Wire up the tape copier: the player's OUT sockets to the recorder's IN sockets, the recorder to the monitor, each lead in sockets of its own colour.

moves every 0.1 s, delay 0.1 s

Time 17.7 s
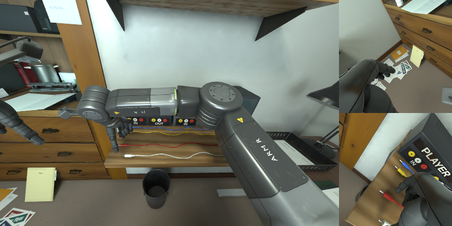C531 R456588332510598485494515599049t515503625i515591626m506544574r490540566l479539559e533532312 L415551298504598517598500481096t515512623i521394624m504394625r487393622l472396602e390507223 E480522

hold
hold
hold
R502507499500499500500
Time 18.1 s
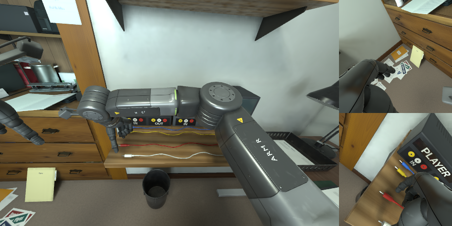C531 R455588332509598485494515599050t515503625i515591626m506544574r490540566l478539560e532532313 L415551298504598517598500481096t515512623i521394624m504394625r487393622l472396602e390507223 E480522

R504516499
R504520500499499500500
R503516499
R503510495500497500500
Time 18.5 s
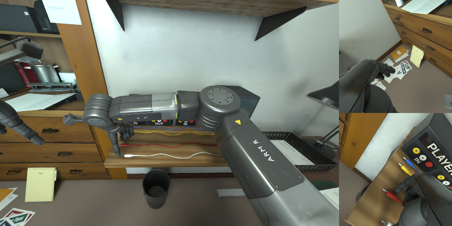C531 R456595332510598485492516598050t515503625i515591626m506544574r490540566l478539560e533536314 L415551298504598517598500481096t515512623i521394624m504394625r487393622l472396602e390507223 E480522

R504503491500494500500
R505498490500491500500
R505498489500490501500
R506498489500490501500
